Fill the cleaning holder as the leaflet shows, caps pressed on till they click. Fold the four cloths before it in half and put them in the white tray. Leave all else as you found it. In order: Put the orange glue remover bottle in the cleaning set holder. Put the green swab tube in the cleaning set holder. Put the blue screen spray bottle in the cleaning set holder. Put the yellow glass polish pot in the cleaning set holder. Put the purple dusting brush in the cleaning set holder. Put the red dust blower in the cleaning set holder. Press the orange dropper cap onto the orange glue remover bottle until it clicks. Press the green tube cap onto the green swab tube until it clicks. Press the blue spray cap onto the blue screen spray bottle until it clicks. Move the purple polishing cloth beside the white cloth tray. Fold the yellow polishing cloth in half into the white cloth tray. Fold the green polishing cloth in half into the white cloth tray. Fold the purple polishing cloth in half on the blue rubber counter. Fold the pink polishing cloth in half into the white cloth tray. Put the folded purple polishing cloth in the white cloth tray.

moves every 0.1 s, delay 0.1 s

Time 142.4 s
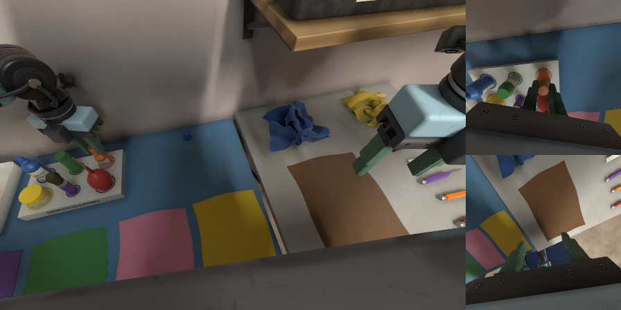C555 R560565288499600500600501499070e634529279 L420605326500600500600500492020e377539262 E492556

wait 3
L500503499
hold
L500504500
L500505500
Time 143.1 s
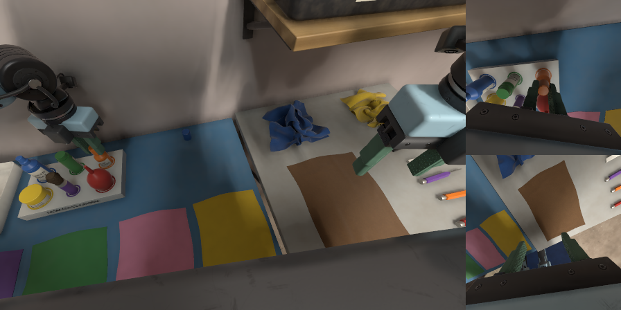C555 R560565288499600500600501499070e634529279 L420605326500600500600500492020e377539262 E492556

L500506499
L499507499
L499507499
hold
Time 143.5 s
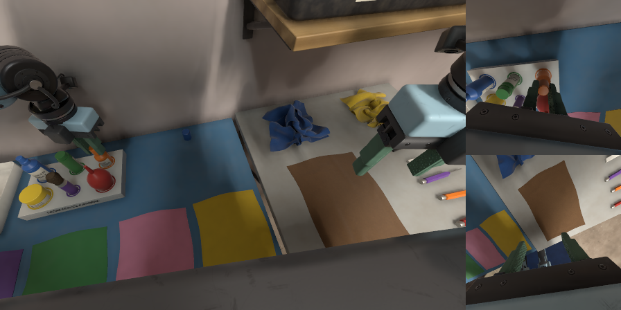C555 R560565288499600501600501499070e634529279 L420605326500600500600500492020e377540262 E492556

L500508500
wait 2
L499507499
hold
L499505499
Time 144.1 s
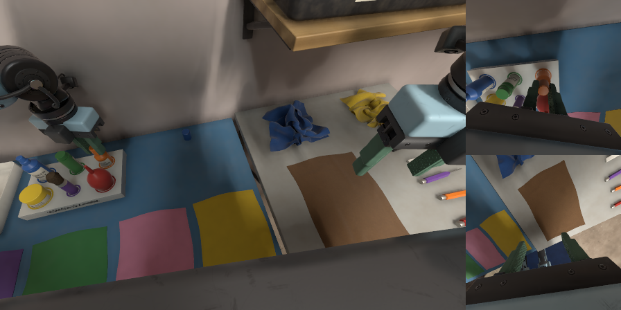C555 R560565288499600501600501499070e634529279 L420605326500600500600500492020e377540262 E492556

L499504499
L500502500
L500499500
L500498500
L500497500
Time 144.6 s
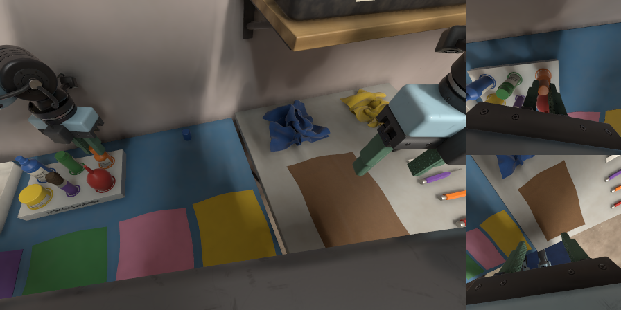C555 R560565288499600500600501499070e634529279 L420605326500600500600500492020e377540262 E492556

L500497500
hold
L500499500
hold
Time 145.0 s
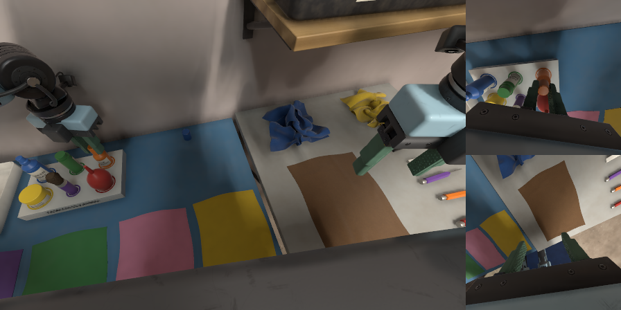C555 R560565288499600500600501499070e634529279 L420604326500600500600500492020e377539262 E492556

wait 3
L500501500
L500502500
L500502500
L500503500
L500503500
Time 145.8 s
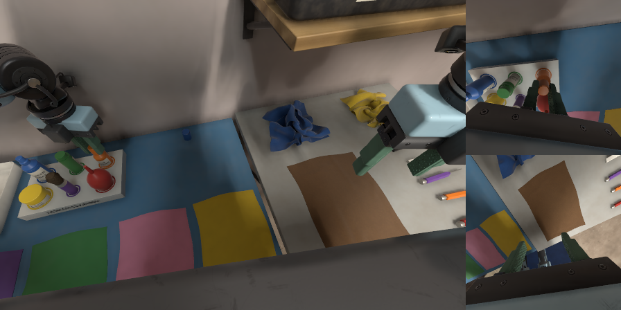C555 R560565288499600500600501499070e634529279 L420604326500600500600500492020e377540262 E492556

hold
L500502500
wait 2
L500502500500500500520
hold
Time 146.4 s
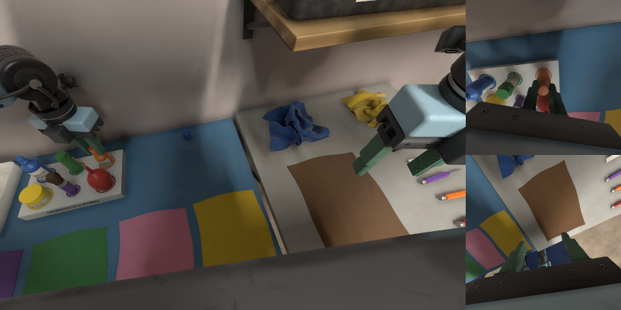C555 R560565288499600500600501499070e634529279 L420605326500600500600500492020e377540262 E492556

hold
hold
hold
hold
L500497500
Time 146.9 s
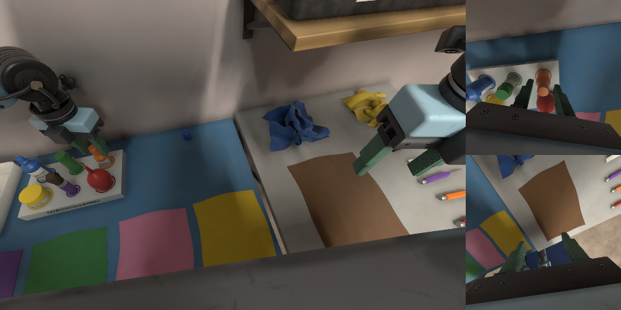C555 R560565288499600500600501499070e634529279 L420605326500600500600500492040e377540262 E492556

L500493500
L500487500
L500482500
L499476499
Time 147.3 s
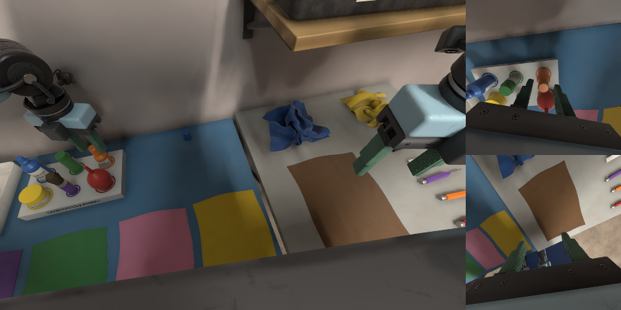C555 R560565288499600500600501499070e634529279 L420601326500600500600500492040e377539262 E492556

L497473496500499500500e497486495
L488473485500495500500
L478475473500490500500
L473485466500487500500
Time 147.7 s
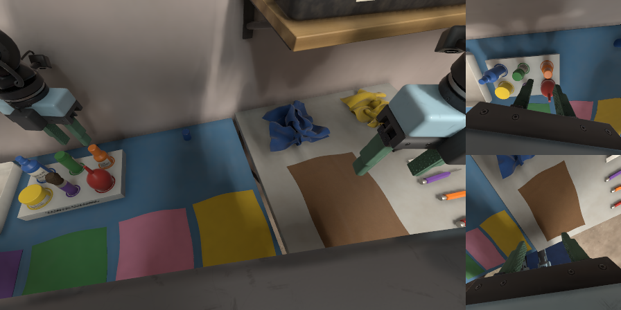C555 R560565288499600500600501499070e634529279 L416590321500600500600500497040e374534258 E492556

L474495466500487500506
L474500465499486500500
L474501464499485500510
L473501463499484500500
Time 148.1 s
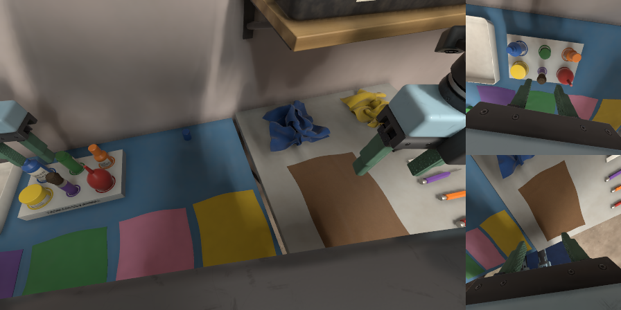C555 R560565288499600500600501499070e634529279 L404587306500600500598500518051e366534242 E492556

L472501462500484500503
L472502462500484500500
L473502463499484500500
L473502463499484500500
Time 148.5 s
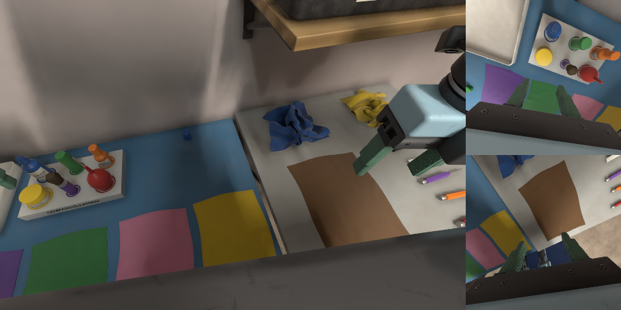C555 R560565288499600500600501499070e634529279 L392588290501600500591499541054e361537222 E492556

L473503464500485501500
L472505465500485501500
L472507465499485500500
Re501500500 L472508465499485500500e508510459
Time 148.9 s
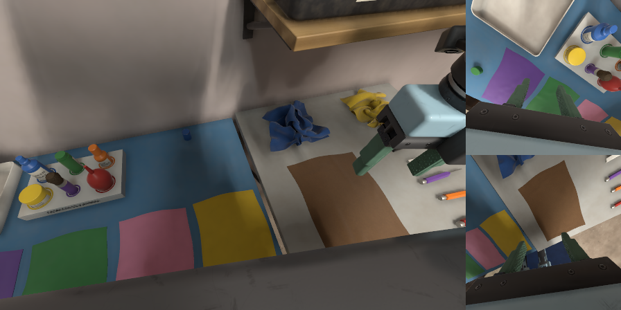C555 R560565288499600500600501499070e634529279 L380590274500600500579500561054e360540202 E492556

L472509466500485500500e510511460
L472511465500485500500e512509462
L473512465499485500500e513506464
L473514466499485500500e514507466
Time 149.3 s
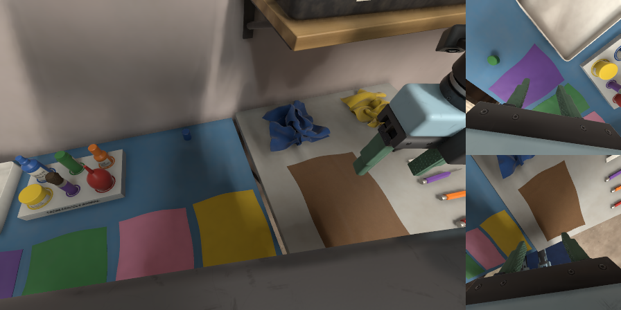C555 R560565288499600500600501499070e634529279 L367594259500600500563500578054e365544184 E492556

L473514467500486500500
L473514466500486501500
L473514465500485501500
L472515463500485500500e515503477
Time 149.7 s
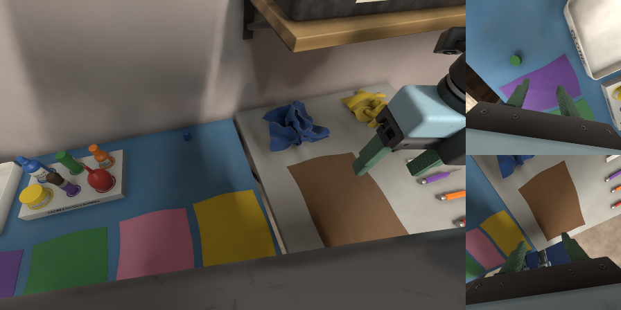C555 R560565288499600500600501499070e634529279 L355600245500600500544500590054e371546171 E492556

L472517463500485500500e515506480
L479518472500489500500
L488518483500494501500
L494517492
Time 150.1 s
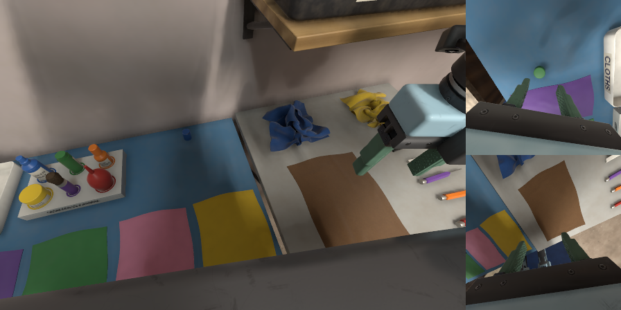C555 R560565288499600501600501499070e634529279 L345608232501600500527500596054e377548162 E492556

L498514497
L499510499
L499506499
hold
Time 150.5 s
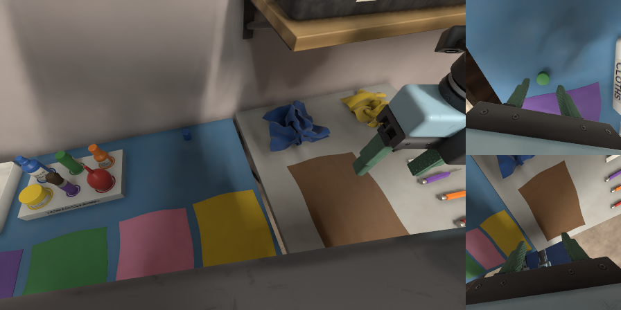C555 R560565288499600500600501499070e634529279 L344613230500600500526500597054e377548161 E492556

hold
hold
L501502500
L501504500500500500497
L500506500e500504501
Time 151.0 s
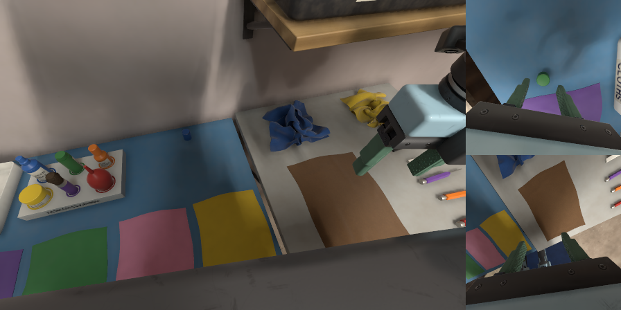C555 R560565288499600500600501499070e634529279 L344614230500600500526500597053e377548161 E492556

L500508500500500500496e500505501
L501512500e499502502
L501514500e499502502
L500513500
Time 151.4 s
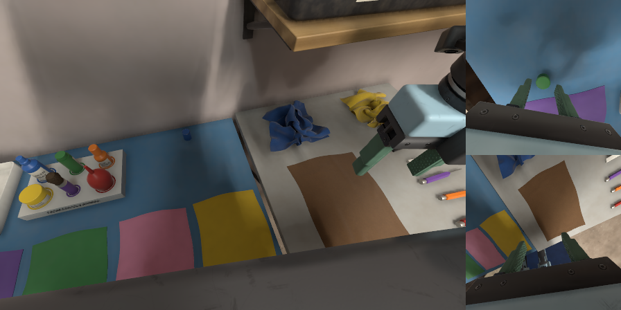C555 R560565288499600500600501499070e634529279 L344618230500600500526500597047e377549161 E492556

L500510500500500500497
L500507499
L500504499
L500502500
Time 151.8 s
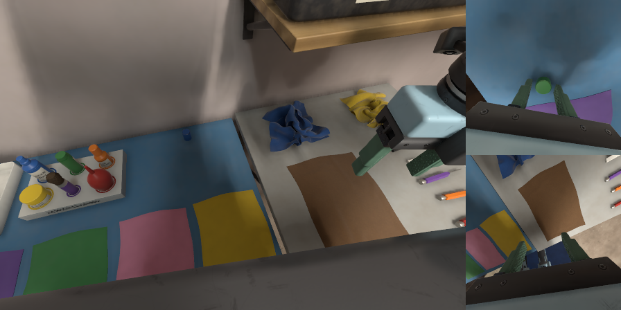C555 R560565288499600500600501499070e634529279 L344623230500600500526500597044e377550162 E492556

hold
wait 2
L500500500500500500460
L500500500500500500460
L500500500500500500460
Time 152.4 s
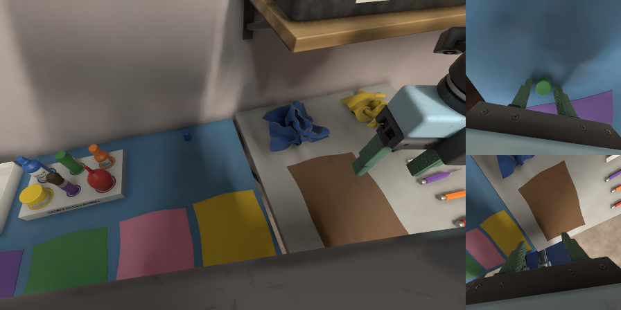C555 R560565288499600500600501499070e634529279 L344623230500600500526500597041e377550162 E492556

hold
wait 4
L500498500
L500494500
L501489501
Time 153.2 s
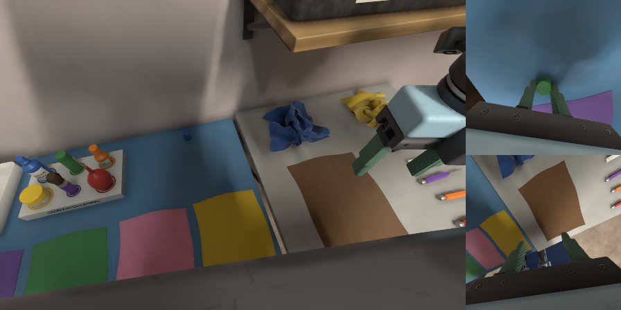C555 R560565288499600500600501499070e634529279 L344623230500600500526500597029e377550162 E492556

L501484502e501501499
L502480504
L504476508500502500500
L509474517500505500500
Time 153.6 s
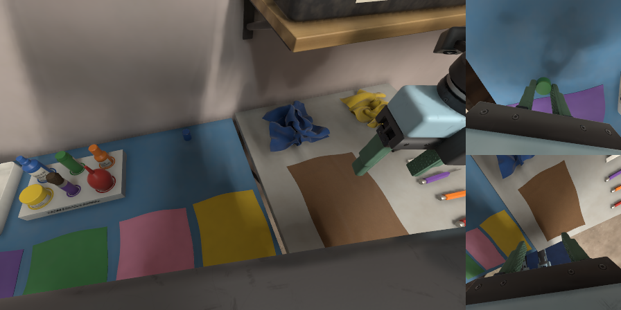C555 R560565288499600500600501499070e634529279 L345616231500600500526500597029e377549162 E492556

L514474526500507499500e489497515
L518475534499510499500e485497521
L521476539500512500500e483497527
L522478540500512500500e483497529
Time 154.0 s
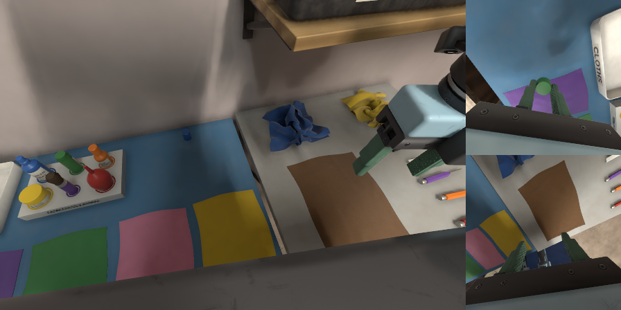C555 R560565288499600500600501499070e634529279 L350604241500600500536500593029e373547167 E492556

L522481539500512500500
L522484537500512500500
L522486535500512499500
L523486534500512499500
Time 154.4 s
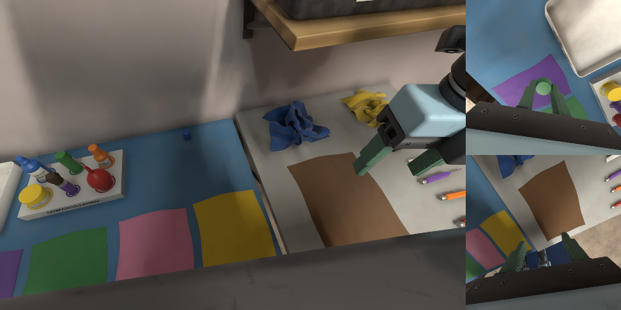C555 R560565288499600500600501499070e634529279 L360596258500600499552501585029e366545181 E492556

L524487535501512500500
L524488535501512500500
L525489535500512500500
L525490535500512500500
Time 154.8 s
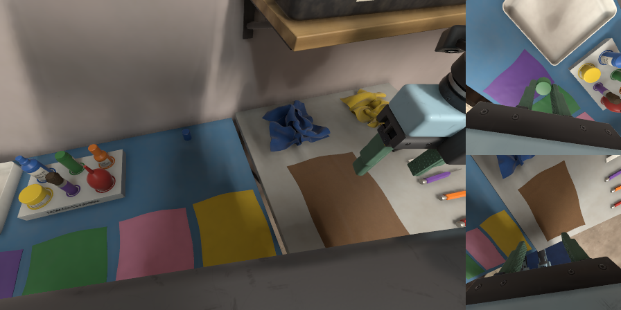C555 R560565288499600500600501499070e634529279 L371590273500600500567500574029e361541196 E492556

L525492536500512500500
L524494537500512500500
L524496537501512500500
Re500500499 L524498539501512499500e505490543
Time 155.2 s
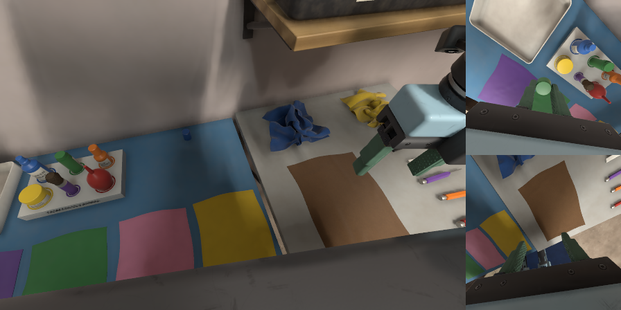C555 R560565288499600500600501499070e634529279 L382586288500600499580501560029e360538215 E492556

L524501542500512500500e508489546
L525502545500512500500
L525504544500512500500
L521504538501510500500
